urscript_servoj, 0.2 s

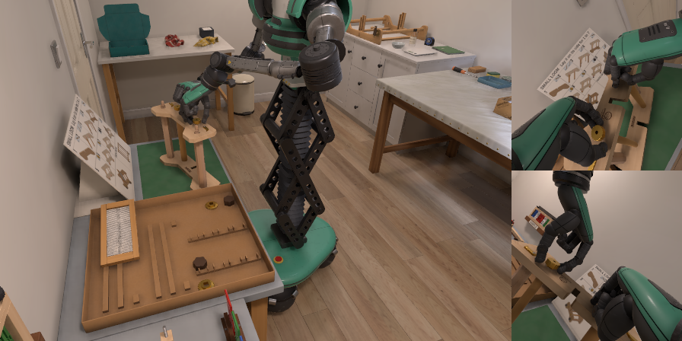R joints 6 25 -45 115 -15 -29 37, 437 42 238, 54 35 -77, 64 42 64, 0, tips 21 44 80, 16 52 126, 6 44 74, -10 41 66, -22 39 59. L joints 59 65 -79 127 44 -57 47, 402 150 247, -2 1 -100, -92 39 2, 28, tips 13 -25 124, 24 -67 125, 7 -69 125, -10 -40 66, -21 -39 59. Torso joints 436. Base. Camera 565 1252 750, -27 -80 -54, -95 32 0
servoj([0.1029, 0.4402, -0.7854, 2.0042, -0.2592, -0.5054, 0.6515]) # right
rq_move(255) # right
set_thumb([0.021, 0.044, 0.080]) # right
set_index([0.016, 0.052, 0.126]) # right
set_middle([0.006, 0.044, 0.074]) # right
set_ring([-0.010, 0.041, 0.066]) # right
set_little([-0.022, 0.039, 0.059]) # right
servoj([1.0258, 1.1429, -1.3767, 2.2170, 0.7637, -1.0005, 0.8247]) # left
rq_move(182) # left
set_thumb([0.013, -0.025, 0.124]) # left
set_index([0.024, -0.067, 0.125]) # left
set_middle([0.007, -0.069, 0.125]) # left
set_ring([-0.010, -0.040, 0.066]) # left
set_little([-0.021, -0.039, 0.059]) # left
set_torso([0.436])
set_base([0.000, 0.000, 0.0000])

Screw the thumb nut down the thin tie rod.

servoj([0.1086, 0.4346, -0.7942, 1.9719, -0.2524, -0.5039, 0.6501]) # right
set_thumb([0.021, 0.044, 0.081]) # right
set_index([0.017, 0.044, 0.123]) # right
set_middle([0.006, 0.043, 0.075]) # right
set_little([-0.022, 0.038, 0.060]) # right
servoj([0.9624, 0.9919, -1.3471, 2.2279, 0.5205, -1.3983, 1.3536]) # left
rq_move(172) # left
set_thumb([0.015, -0.025, 0.124]) # left
set_index([0.024, -0.071, 0.126]) # left
set_middle([0.006, -0.069, 0.126]) # left
set_base([0.000, 0.000, -0.0001])
